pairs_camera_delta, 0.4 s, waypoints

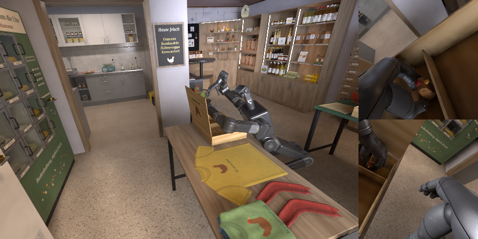R 346 -241 1696, 6 91 41, -99 12 -12, 96, tips 15 -12 123, 21 106 124, 4 106 125, -13 107 122, -28 104 102. L 217 29 1604, 5 90 43, 39 38 -84, 17, tips 16 -29 124, 24 -61 125, 7 -61 125, -10 -43 56, -22 -42 51. Base. Camera 1543, -6 -91 -42

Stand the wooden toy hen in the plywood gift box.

R: position x=+0 y=+0 z=+0 | L: position x=+0 y=+6 z=+3 grip=-15 thumb thumb_x=+2 thumb_y=-14 thumb_z=-4 index index_x=-1 index_y=+8 index_z=-3 middle middle_x=-1 middle_y=+6 middle_z=-2 ring ring_x=+0 ring_y=+0 ring_z=+0 little little_x=+1 little_y=+0 little_z=+0 | base forward=+0 left=+0 turn_left=+0.0
